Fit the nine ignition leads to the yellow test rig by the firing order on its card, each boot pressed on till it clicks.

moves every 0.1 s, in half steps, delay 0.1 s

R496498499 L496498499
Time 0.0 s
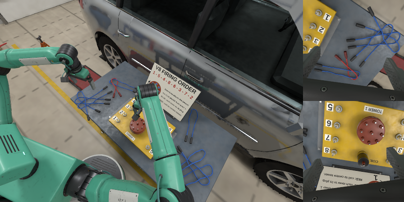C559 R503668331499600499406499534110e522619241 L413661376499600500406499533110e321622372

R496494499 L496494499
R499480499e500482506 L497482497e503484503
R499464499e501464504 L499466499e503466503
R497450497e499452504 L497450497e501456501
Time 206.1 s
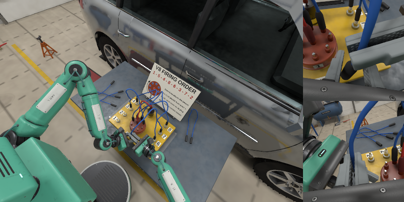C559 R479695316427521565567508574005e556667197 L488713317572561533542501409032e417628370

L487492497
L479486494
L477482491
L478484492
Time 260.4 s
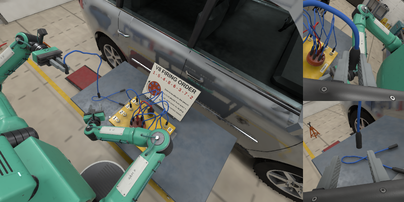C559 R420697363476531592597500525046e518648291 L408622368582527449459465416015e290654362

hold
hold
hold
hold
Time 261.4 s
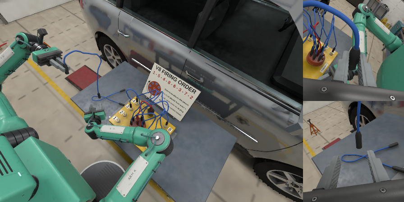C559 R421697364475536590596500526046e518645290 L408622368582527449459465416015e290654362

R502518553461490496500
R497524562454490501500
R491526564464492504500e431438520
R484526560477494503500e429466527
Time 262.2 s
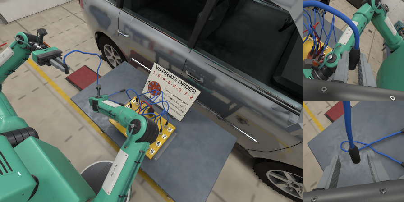C559 R418707386468566568594511534046e499626297 L408622368582527449459465416015e290654363

R492506509e486512511
R498502501500500500460e492506506
R500498497500500500460e494500502
R500500497500500500462e494502502
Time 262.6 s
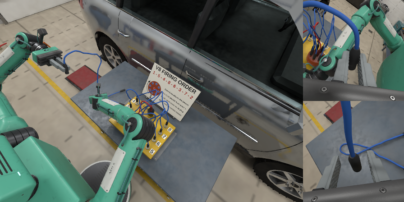C559 R416709391468566568594511534038e496628299 L408622368582527449459465416015e290654362

Re494500502
hold
hold
R501498494
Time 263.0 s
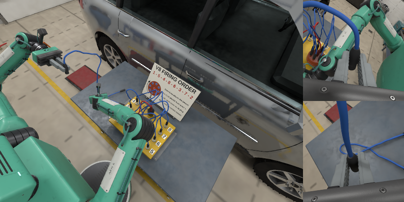C559 R416710391468567567594511534015e496628299 L408622368582527449459465416015e290654362

hold
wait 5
R505480491 L509516498503500500500
R515464480500504500500 L520536502504502499500
R537460459502518499500 L532562504509506498500
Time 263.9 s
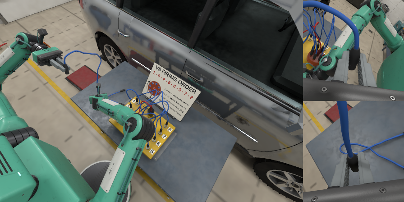C559 R417708390468567567594511534015e496627298 L408623368582528449459466415015e290654363

R557468440503532497500 L542582504512508498500
R569480430504538499500 L549594506512508498500
R574488426504542499500 L549598509512508498500e521484516
R574496423503542497500 L547600510512508498500
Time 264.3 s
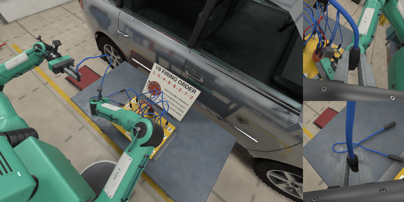C559 R427702379482565574598509515015e506623292 L416640370580529447454472416015e292654364

R574502423503542495500 L547598510512508495500
R577506423503542495500 L549600509510508497500
R578508425502544496500 L549598509512506498500
R581508425502544496500 L550598508512506498500
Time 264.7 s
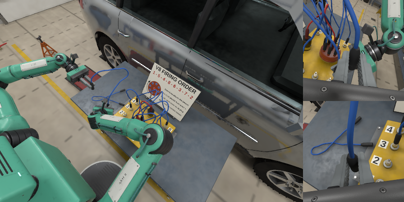C559 R443702364507563577599507486015e513621286 L427661372577531444448479417015e298651370

R581510425503544495500 L550598508510506497500e556490539
R584512426502546493500 L550598508510506497500e562488540
R585514427501548494500 L551598505510506497500
R589516432501548494500 L552598504510508497500
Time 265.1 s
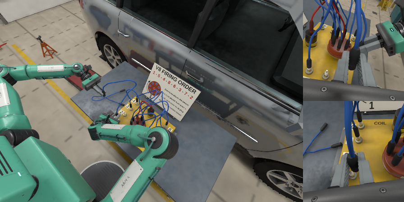C559 R460704349533561572590504456015e516621283 L438682375575534443444487419015e309648377

R592520439502548493500 L552598501510508497500
R595526452501548492500e512514498 L554594499510506497500
R593530465499546493500 L554594497510506497500
R574528483499534496500 L555590488512506495500e580534530
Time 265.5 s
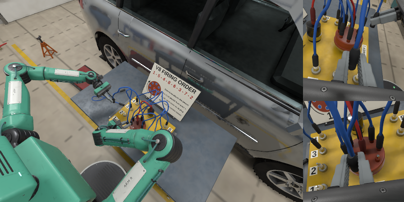C559 R479708337558558557570502428015e520623281 L449704375572536441439494421015e324653385

R550524498499520498500 L557582481509506495500e576534526
R525512502 L548560476506504498500
R507504499 L533538478
R497498497502500499500 L517514486
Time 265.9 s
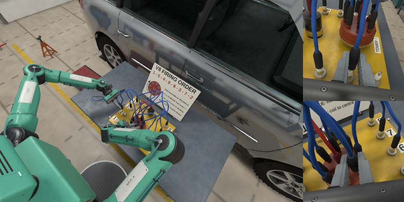C559 R490713335568557546556500417015e522626281 L461721373571537440435500424015e339660390

L505502493
hold
hold
L500498497
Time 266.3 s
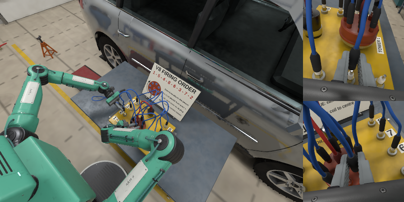C559 R490713335568557546556500417015e522626281 L463723371571537440435501424015e341661391

hold
hold
L499496498
hold
hold
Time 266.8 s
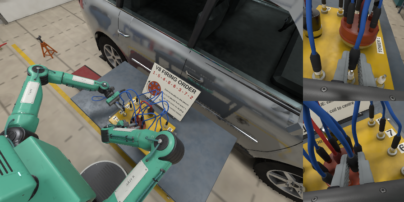C559 R490713335568557546556500417015e522626281 L463723371571537440435500424015e341661391

hold
R506508495 L499506493
R513518494499500498500 L498514488499500498500
R512520495 L500518490
R505518496 L501516494
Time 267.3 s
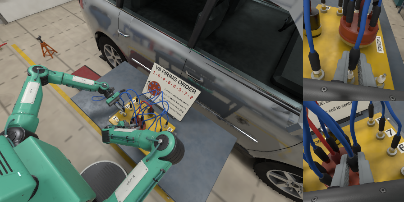C559 R491715335568557546557499418015e523627281 L462725370571537440435500424015e341662391

R500518497 L500514497
R500518497 L500516497
R500520497 L500518497
R502522496 L500522497
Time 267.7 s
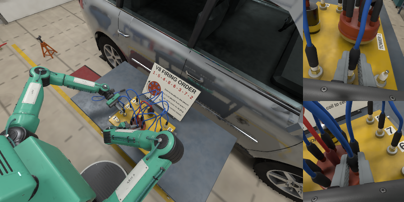C559 R492719335568557546557499418015e523630282 L463728370571536440435500424015e342665391

R502528496 L499528498
R502532496 L499530498
R502532496 L500530497
hold
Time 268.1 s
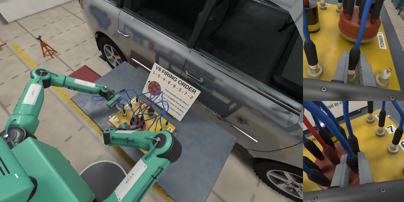C559 R492721335569555547556500417015e522633284 L463730370572535440435502424015e343668391

hold
R502514496 L500512497e504492502
R502504496 L500502497e501486502
R502498496 L500498497e501488502
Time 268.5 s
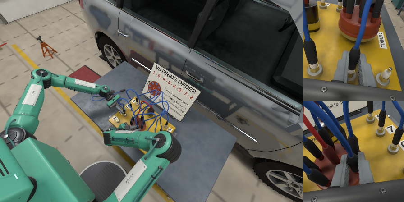C559 R492721335570554547556499417015e522633284 L463731370572535440435501424015e343668391

R502496496 L499496498e504490502
hold
L497494497
hold
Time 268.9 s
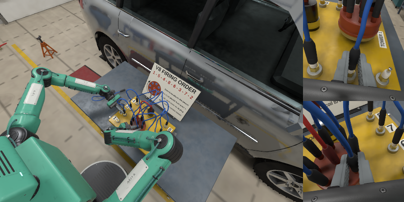C559 R492721335568557546557499418015e523633283 L463731370571536439435500424015e343666391

hold
R502494496500502500510 L499494498500500500510
R502494496500502500507 L499494498500500500507
R502494496502500499500 L497496497
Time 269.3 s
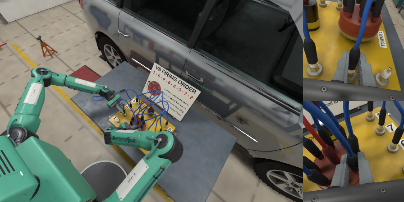C559 R492721335568557546556499417015e523633283 L463731370571536440435500424021e343666391

R499500496 L499500496
R497498497 L499500498
R487490490 L488492510
R476478481 L473484520
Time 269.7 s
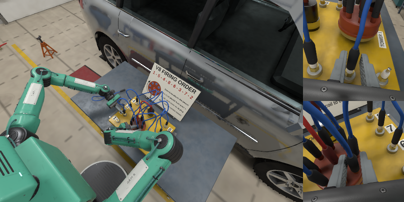C559 R492721335569556546556499417022e523632283 L462731370571536440435500424022e343666391

R467466473 L460478527504504502500
R463458471 L456478534508512506510
R470456476 L459480539517524514500
R479462484e489474499 L465484539525536521500e543444508
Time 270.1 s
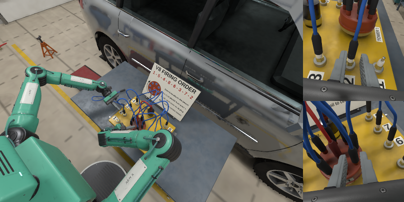C559 R485714331569556546557499418022e520629283 L455727376568539438432501426028e338662390

R491476489 L473486540532544523500
L479490543537546519500
L480494545538546515500e558474507
L483496548540546511500e551484505
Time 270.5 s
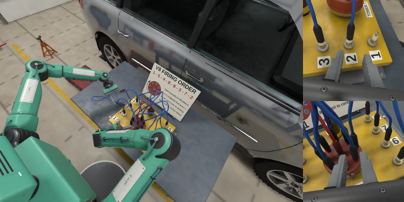C559 R483709329569556546556499417022e519625283 L449725385546558433416503446032e347651391

L485498548541546505500
L490500550541544502500
L491502552541544502500
L492504550543542501500
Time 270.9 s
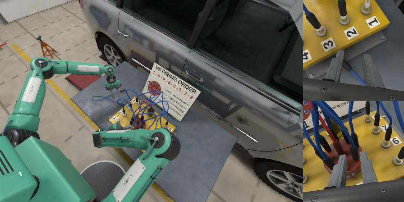C559 R483709329569556546556499417022e519625283 L446724396521579442403510478032e355647392

L495506551544542500500
L495508553544542497500
L495510551545540494500e506498501
L495512551545540494500e497500500
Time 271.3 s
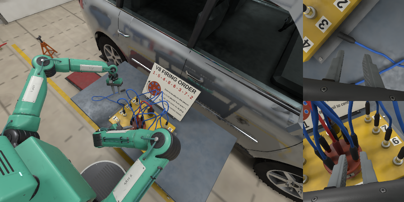C559 R483709329569556546556499417022e519625283 L444726409505595468402511517032e360643391

L498512551545538491500
L504514549544538487500
L504516546543540486500e476518502
L504520543543540483500e466530502
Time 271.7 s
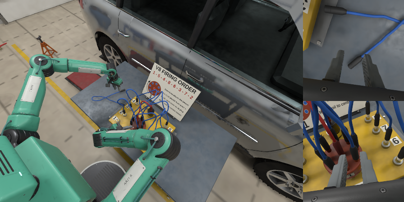C559 R483709329569556546556499417022e519625283 L444729420508600498412508547032e357642391

L508524540540538480500
L509526536536540475500
L513532531532540473500
L513538525530538473500
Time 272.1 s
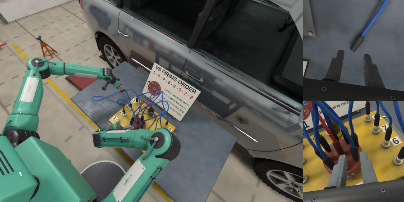C559 R483709329569556546556499417022e519625283 L446735430526594522430502572032e349648391

L513536515522530477500
L511530507513520481500
L507516502505510491500
L502504499503504497500
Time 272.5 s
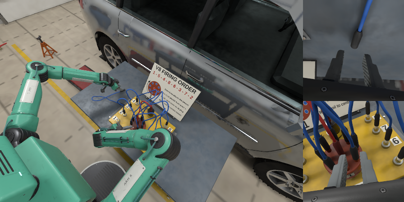C559 R483709329569556546556499417022e519625283 L448743434546584528448500586032e344655391

hold
hold
L503508500499498498500
L505520503
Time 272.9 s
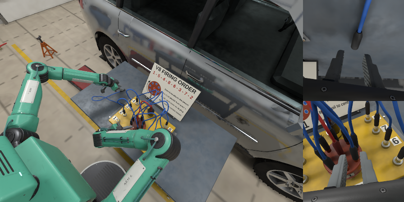C559 R483709329569556546556499417022e519625283 L449743434548583528450499587032e343656391

L505534503499500498500
L506542501
L503538500
L502528499
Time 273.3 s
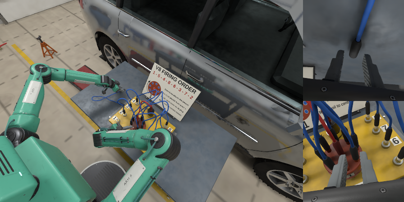C559 R483709329569556546556499417022e519625283 L450750435549583528450501586032e346660392

L500512497
L499504496500500500468
hold
hold
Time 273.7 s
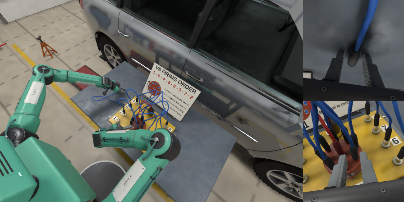C559 R483709328569556546556499417022e519625283 L450754436549582528450501586031e348661392

hold
R500498497 L502502493
R490492498500496500500 L502492493
R476488499502490499500 L501476494498498501500e503486500
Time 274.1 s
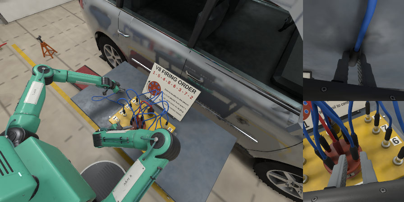C559 R483709329569556546556499417022e519625283 L450754436549582528450500586015e347661392

R461484506502480499500 L495446497498490504500e500470500
R452482517500472497500 L486422496494482508500e493460498
R445484525500468497500 L476404496487470513500e495450497
R443486532499468498524 L468394496481460518500
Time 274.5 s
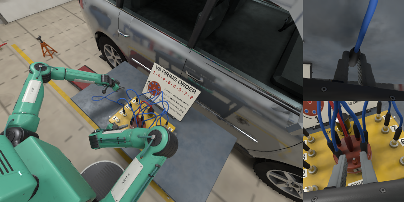C559 R475707331563556555567498426022e515623285 L449745436545585529444501583015e346656392

R444490536497468500500 L456386494477454519500
R444492536497468500500 L448388491473450520500
R443490534499470498500 L441386489470448517500
R443490534500470497500 L436386485469448513500e487452487
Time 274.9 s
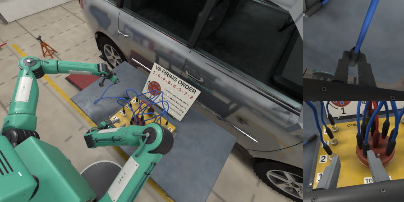C559 R463705339549556567582496443046e511620287 L440722435524593526420504560015e342644390

R443490534503468497500 L433384485466448510500e483454486
R443488534504468499500 L436384485467448507500e483462486
R443488534507468499500 L441384479465448505500e483466486
R441488533509470498500 L446384472466448502500
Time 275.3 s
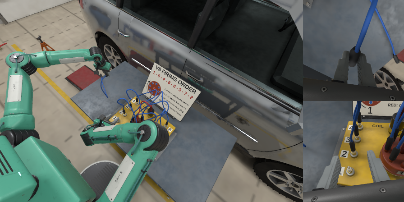C559 R451703347533555577593495463046e507619289 L426698433510599510404508525015e337635386

R443488532512470498500 L452382464466448500500
R443486532516468500500 L457384458467450498500
R445486527517468502500 L467384454468450496500e482474484
R447486523518468503500 L477380454466448494500e484472484
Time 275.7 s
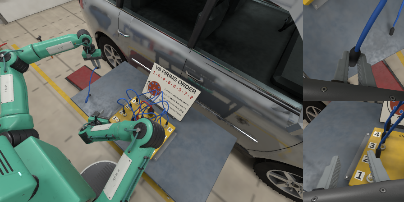C559 R440701354518549585598496481046e504620291 L417678428510599492401509491015e331629383

R450486521517470504500 L485380453467448491500e484476484
R453486521515470503500 L489384455469450487500e482478484
R456488519514470504500 L490388456469450484500
R459488513511470504500 L490392459472450482500
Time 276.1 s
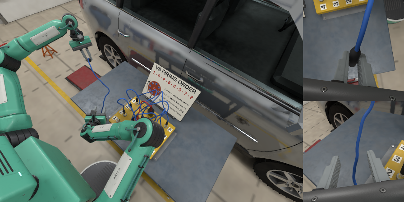C559 R428699360494538592600499507046e504623292 L412650417523593473414507449015e326624379

R469490507508476504500 L491414461475450479500
R480492504507484502500 L492436460477450478500
L492462462482456478500
L492480468486464480500
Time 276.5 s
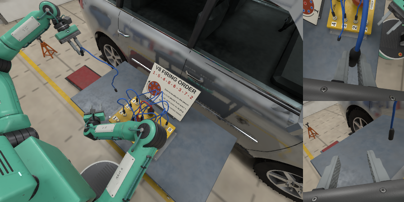C559 R421697363478532592597500523046e507626292 L410634411544584469436506424015e316625375

R499498496 L492490475491476486500
L496494483495488491500e474514488
L501498489499496496500
hold
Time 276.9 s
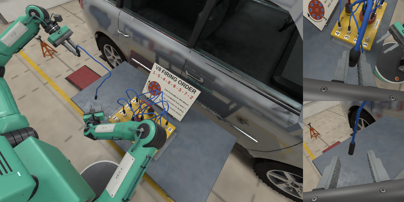C559 R420697363477531592597500524046e507626292 L408630405561575474456505410015e307631371

hold
hold
hold
hold
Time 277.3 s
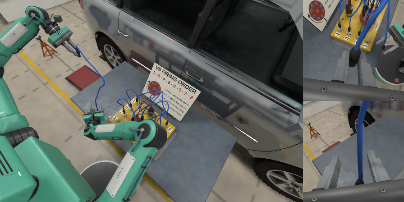C559 R421697363477531592597500524046e507626292 L408630405561575475457505410015e307631371

hold
hold
hold
hold
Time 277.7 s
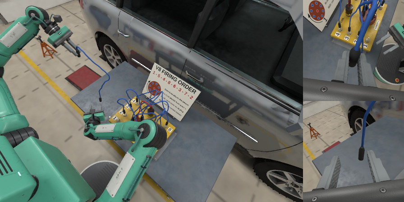C559 R420697363477531592597500524046e507626292 L408630405561575475457505410015e307631371

hold
hold
hold
hold
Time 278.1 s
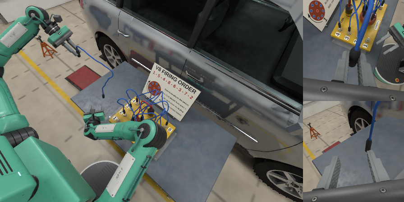C559 R420697363477531592597500524046e507626292 L408630405561575475457505410015e307631371

hold
hold
hold
hold
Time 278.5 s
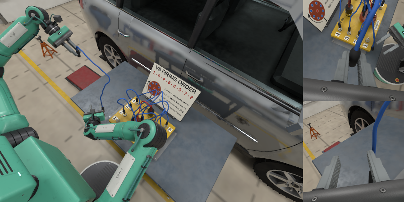C559 R420697363477531592597500524046e507626292 L408630405561575475457505410015e307631371

hold
hold
hold
hold
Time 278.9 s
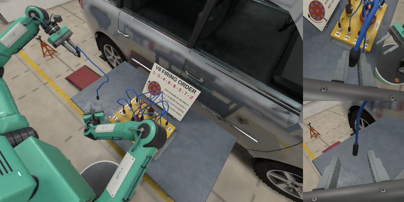C559 R420697363477531592597500524046e507626292 L408630405561575475457505410015e307631371

hold
hold
hold
hold
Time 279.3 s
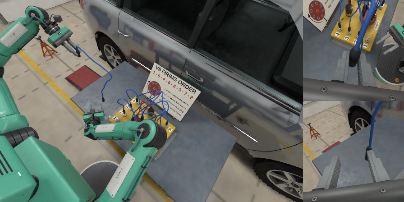C559 R420697363477531592597500524046e507626292 L408630405561575475457505410015e307631371

hold
hold
hold
hold
